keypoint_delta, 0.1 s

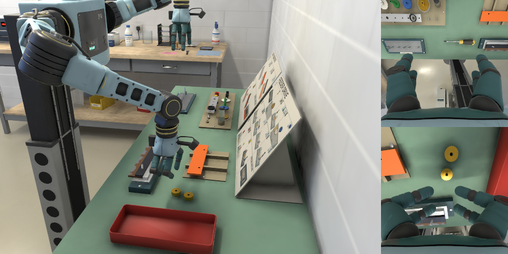R -65 515 792, 0 100 0, -28 0 -96, 31, tips 19 -24 109, 19 24 110, -19 24 109, -19 -24 109. L -34 222 1274, 0 100 0, -18 0 -98, 112, tips 19 66 131, 19 -66 131, -19 -66 131, -19 66 131. Base. Camera 577, 0 41 91, 100 0 0

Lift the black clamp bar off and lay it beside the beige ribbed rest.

R477476541517501484481501514t500500500i500500500m500500500r500501500 L500500500500500500500500500 B500500500
